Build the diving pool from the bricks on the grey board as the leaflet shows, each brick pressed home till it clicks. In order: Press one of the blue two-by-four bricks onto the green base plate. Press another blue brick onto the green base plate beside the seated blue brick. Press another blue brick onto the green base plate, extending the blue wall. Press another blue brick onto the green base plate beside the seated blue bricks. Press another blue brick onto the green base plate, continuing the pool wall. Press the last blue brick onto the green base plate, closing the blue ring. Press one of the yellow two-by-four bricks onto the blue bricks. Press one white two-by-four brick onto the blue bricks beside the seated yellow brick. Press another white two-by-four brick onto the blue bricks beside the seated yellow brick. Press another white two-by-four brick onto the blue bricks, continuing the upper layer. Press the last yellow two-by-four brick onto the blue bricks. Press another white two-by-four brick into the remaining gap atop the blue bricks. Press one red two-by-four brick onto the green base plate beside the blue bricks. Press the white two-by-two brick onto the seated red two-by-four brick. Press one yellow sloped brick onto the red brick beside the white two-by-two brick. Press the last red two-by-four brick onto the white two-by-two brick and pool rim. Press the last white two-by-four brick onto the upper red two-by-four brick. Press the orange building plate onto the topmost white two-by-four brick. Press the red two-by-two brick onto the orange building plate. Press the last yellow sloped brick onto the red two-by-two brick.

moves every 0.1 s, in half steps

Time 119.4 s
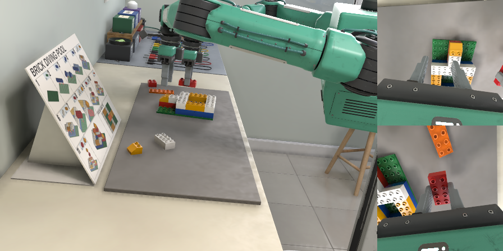C522 R512615643499600500515500599031e590549693 L496604597500600500525500597046e512536505

R478462392500496500500e433486455 L507492381500540500500
R478470392500496500500e428486446 L507504381499540497500
R479478394500496500500e431486443 L507510381499538497500
R482496407500496500500 L507518381498538499500
R486514424 L509522381498538499500e514510390
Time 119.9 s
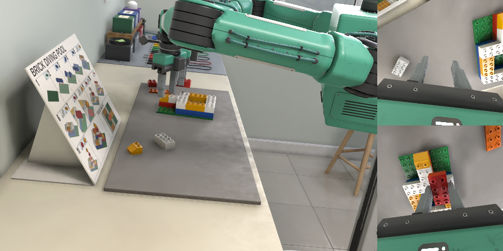C522 R506609615500600501512499599031e572545680 L497605565500600501558499582046e512536473

R493526457 L510530384498538499500e519510399
R499532487 L508536388500538500500
R502522501 L507542396500536500500
R502506501 L507546407498530499500
L504544436498520499500
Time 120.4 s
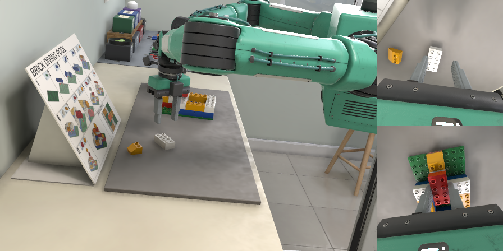C522 R505614609500600500512500599031e568548676 L498616536500600501582500558046e519541446

L504534467500510500500
L503520488500504500500
hold
hold
hold
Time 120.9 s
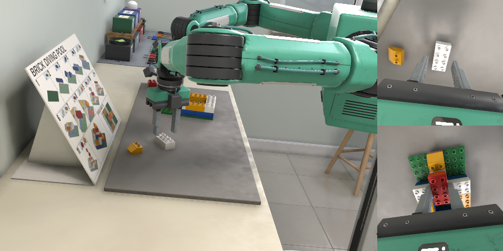C522 R505614609500600500512500599031e568548676 L498621531500600501584499554046e520544442

hold
hold
R504498502 L501498503
R503498503
L503498503
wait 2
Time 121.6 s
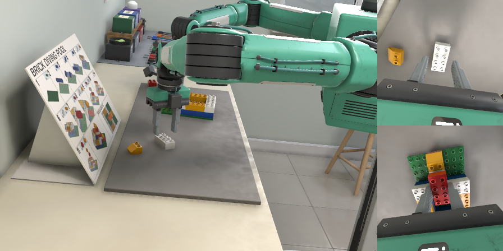C522 R505614609500600500512500599031e569548676 L498621532500600501584499554046e520544443

hold
R503506499499498502500
R503512499
R505508498
R506502496
R504500500
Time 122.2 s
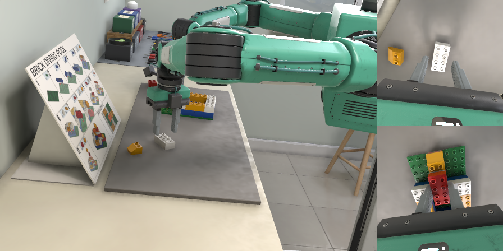C522 R505616609499600500511500599031e569549677 L498621532500600501584499554046e520544443

R500502504
R501508503 L503506499
R502518501 L503516499
R503532499 L502526501
R503540499 L500530500
